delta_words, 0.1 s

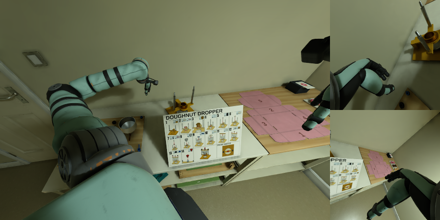R 300 172 159, 0 100 0, 79 0 61, 81, tips 13 -10 103, 18 89 104, 3 90 105. L -122 371 554, -16 99 -1, -12 -3 -99, 22, tips 13 -22 104, 18 -57 106, 4 -56 105. Base. Head 52 41. Camera 654, -3 69 73, 100 4 0

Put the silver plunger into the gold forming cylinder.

R right 1 L left 52 up 2 away 1 tipnear 1 ccw 7 tipleft 4 open 1t500500500i500500500m500499500 B500500500
